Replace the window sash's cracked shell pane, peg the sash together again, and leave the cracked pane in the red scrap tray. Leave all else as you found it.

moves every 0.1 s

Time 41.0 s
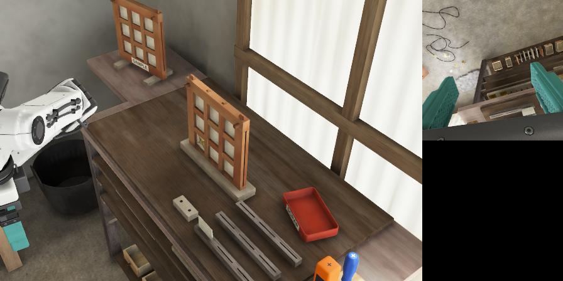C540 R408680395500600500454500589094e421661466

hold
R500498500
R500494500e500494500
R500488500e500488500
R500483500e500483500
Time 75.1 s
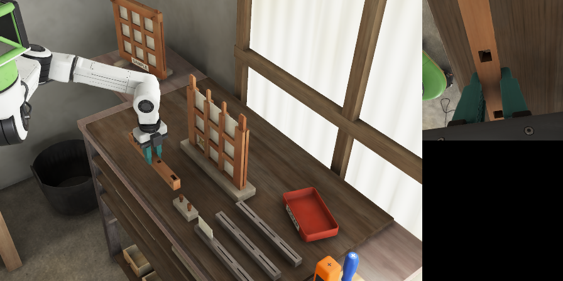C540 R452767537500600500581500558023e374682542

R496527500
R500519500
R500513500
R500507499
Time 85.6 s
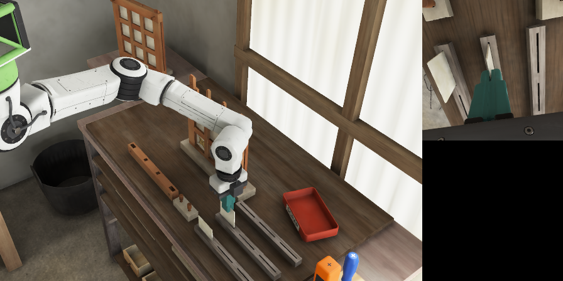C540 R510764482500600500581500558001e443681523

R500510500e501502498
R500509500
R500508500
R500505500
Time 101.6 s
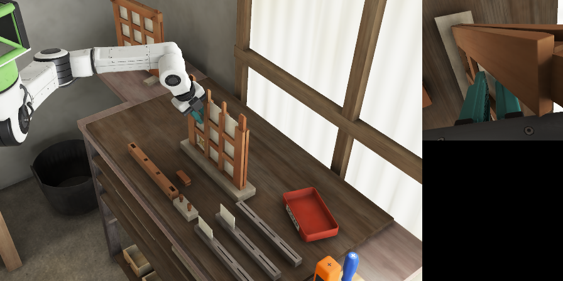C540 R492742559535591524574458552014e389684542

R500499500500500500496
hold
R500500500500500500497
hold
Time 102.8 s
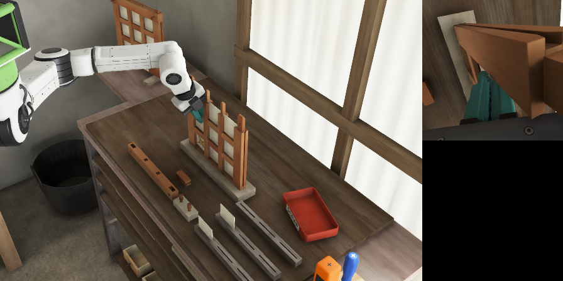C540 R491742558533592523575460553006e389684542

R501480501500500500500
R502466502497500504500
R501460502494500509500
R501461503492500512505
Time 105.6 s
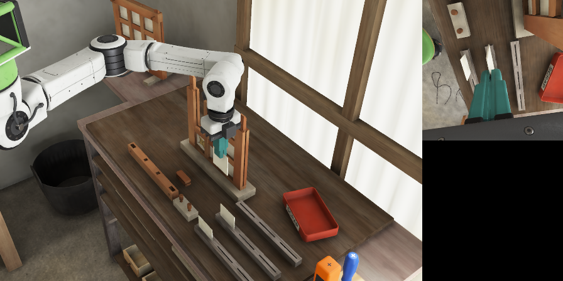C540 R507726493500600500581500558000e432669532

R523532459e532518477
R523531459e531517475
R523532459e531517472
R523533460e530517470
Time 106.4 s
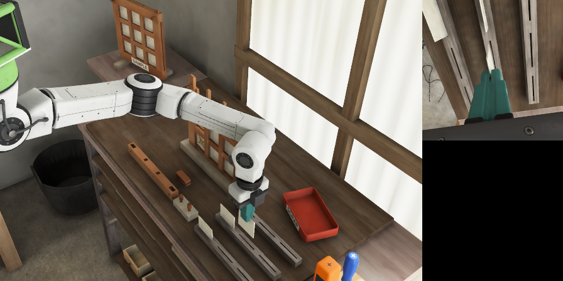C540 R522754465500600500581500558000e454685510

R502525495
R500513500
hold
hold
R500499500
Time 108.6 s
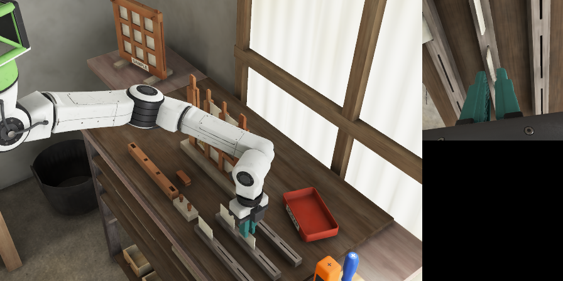C540 R523768464500600500581500558016e455692506

hold
hold
hold
R500490500500500500520
R499480501
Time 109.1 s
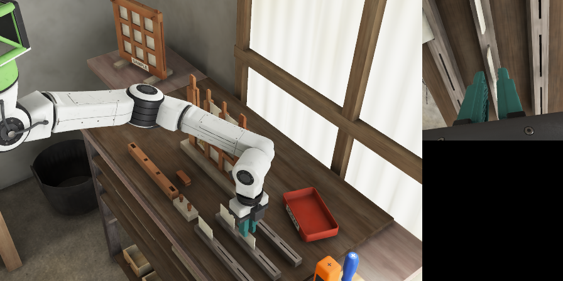C540 R523765464500600500582500558016e455691507

R497475506502500498500
R493478512504500495500
R488485523507500490500e481486527
R484491533509500486500e473486533
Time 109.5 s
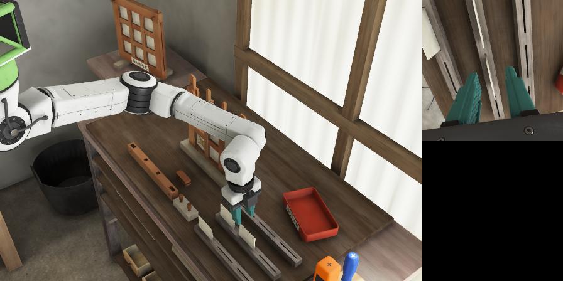C540 R520758471511599508581487558036e450686514

R482495537511500484500
R481495537511500484500
R481495537512500484500
R481494538512500484500
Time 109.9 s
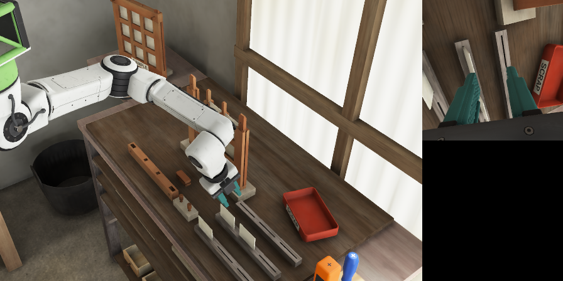C540 R512756486533591523574459553036e436682527

R481494538512500485500
R481494538511500485500e465491521
R480494537511500484500
R480493537512500484500
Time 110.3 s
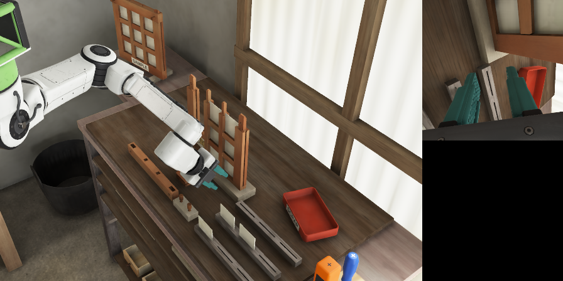C540 R505754500551579535564438546036e421679536

R480492537512500484500
R481492537511500484500
R480494538511500484500
R479495540512500484500e455506507
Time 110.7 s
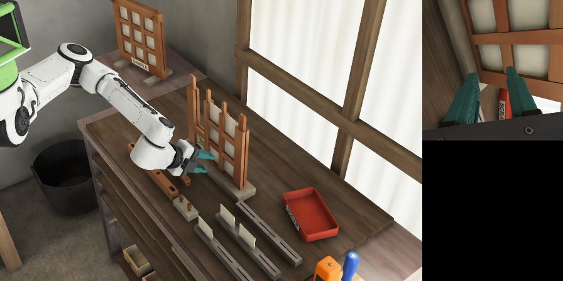C540 R495751518568555548545417532036e403681542

R478499544512499484500e453507505
R478503548511500485500
R478507551510500486500
R479509551509500487500
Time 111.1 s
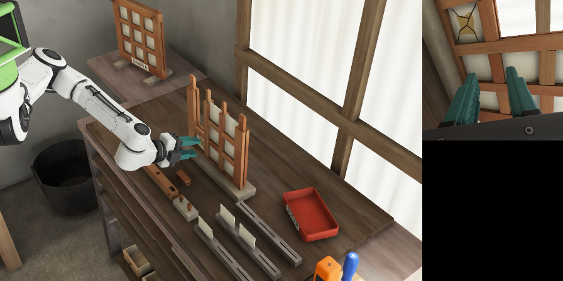C540 R486752538577532555526405519036e383685542

R485510546508500488500e467517493
R494508539508500489500
R506505530509500489500
R515502522508500489500
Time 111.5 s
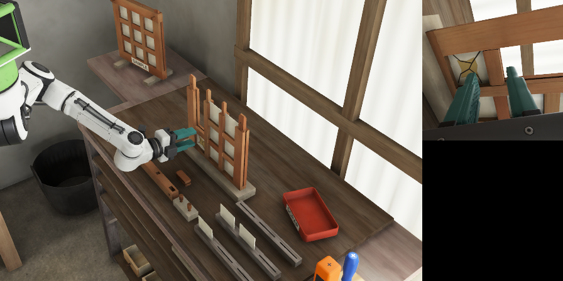C540 R484755553581515557512401509036e373693539

R519501515507500489500
R517500512506499491500
R510500506504499495500
hold
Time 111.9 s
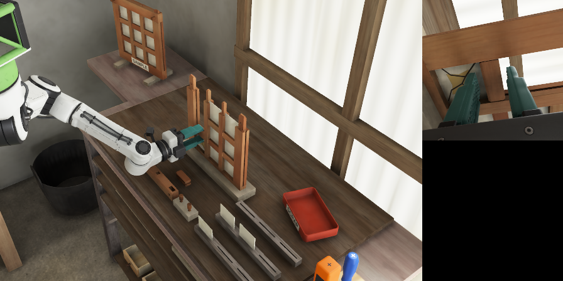C540 R491756558581500558500400500036e376702535

hold
R500499500
hold
R500499500500500500481
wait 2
R500500500
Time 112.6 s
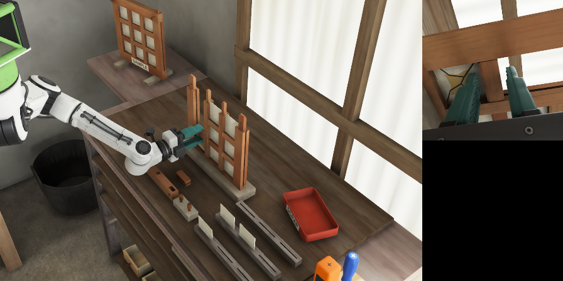C540 R491756558581500558500400500031e377702535

hold
hold
hold
hold
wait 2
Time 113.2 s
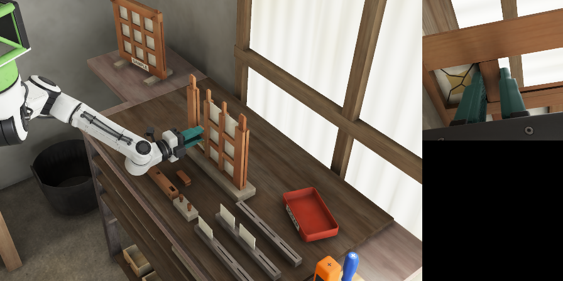C540 R491756558581500558500400500021e377703535

Re494506496
Re483520486
Re475532477
Re475536472
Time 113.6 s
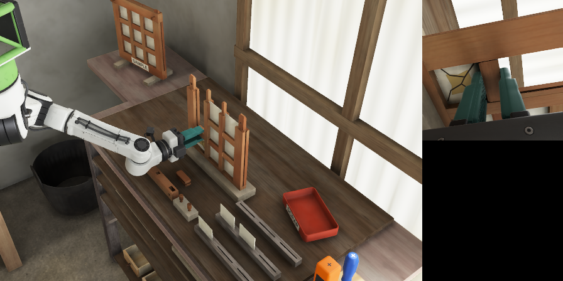C540 R491756558581500558500400500021e371710530

Re479536470
Re483534468
Re487533466
Re491531465
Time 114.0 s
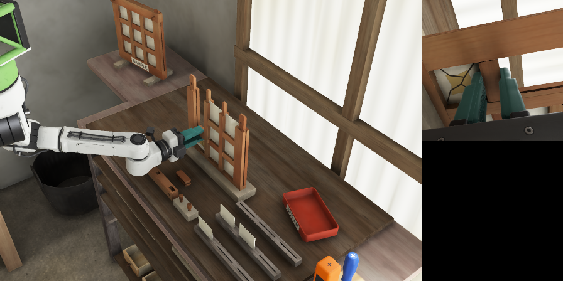C540 R491756558581500558500400500021e364724517

Re495529466
Re498526467
Re500523469
Re502520472
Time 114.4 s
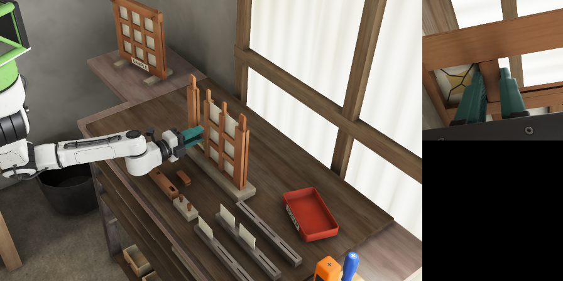C540 R491756558581500558500400500021e362735503

Re504517476
Re505514479
Re505511481
Re505509484
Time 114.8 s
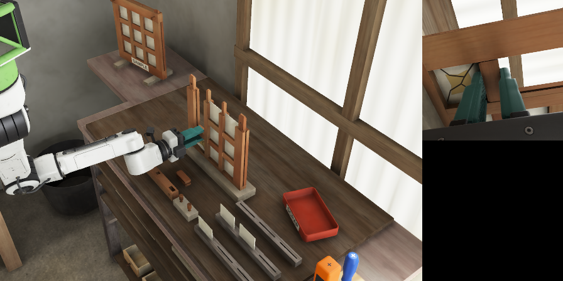C540 R491756558581500558500400500021e364741494

Re505508487
Re504507489
Re504505491
R500494500
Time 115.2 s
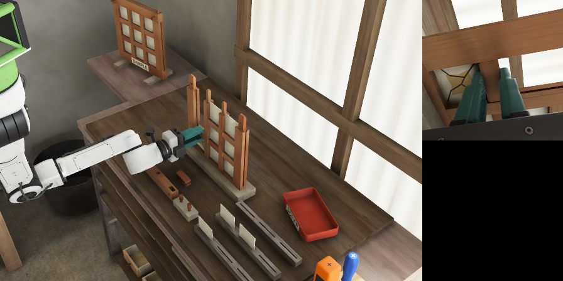C540 R491756558581500558500400500021e366744489

R500486499
R500479500e495495508
R500475500e495494509
R500473500
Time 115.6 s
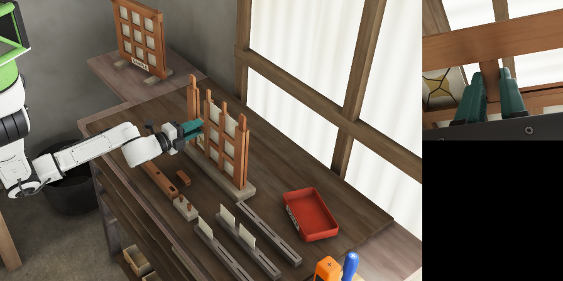C540 R491747558581500558500400500021e365742492

R500473499
R500474500
R500473500
R500473500
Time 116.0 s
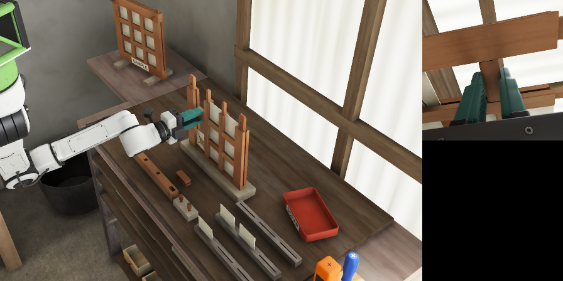C540 R491736558581500558500400500021e363739498

R500474500
R500474500
R500473500
R500473499
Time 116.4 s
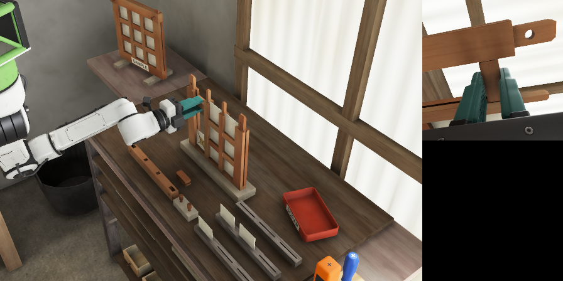C540 R491726558581500558500400500021e362735503

R500473500
R500473500
R500474500
R497476497
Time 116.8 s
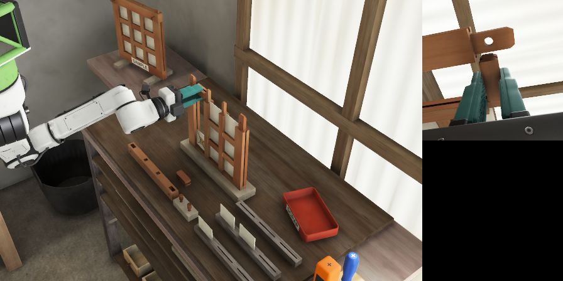C540 R491715558581500558500400500021e361730509

R493478495
R484486489500500501500
R475497484498500502500
R476509485495500506500
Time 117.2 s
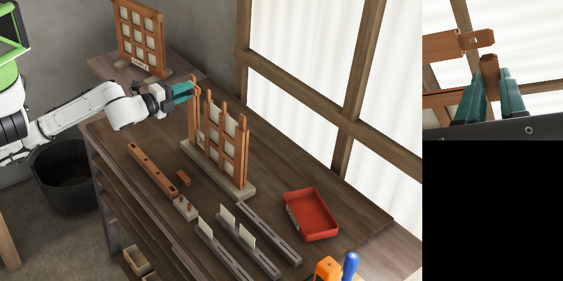C540 R483710553581503558502400502021e356728509

R484519492492501511500
R490526497490501515500
R492527499489500517500e497476523
R493527500488500517500
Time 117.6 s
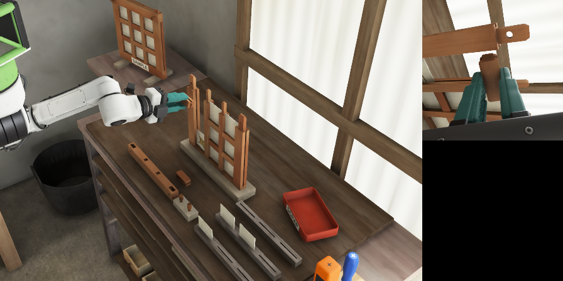C540 R479720551578528555523404516021e350720515

R493527501488500516500
R493527500488500516500
R493527499488500517500
R492527499489500517500
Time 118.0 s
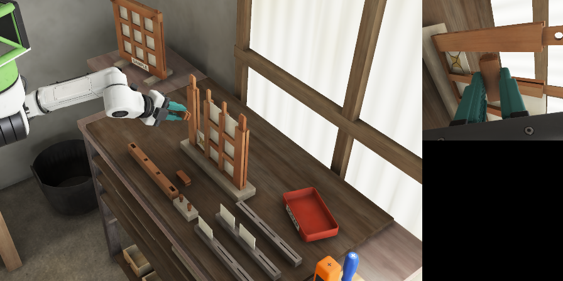C540 R476732552568555548545416532021e352710524

R492526499489500516500
R492526499488500516500
R492526499488500516500
R491526499489500516500
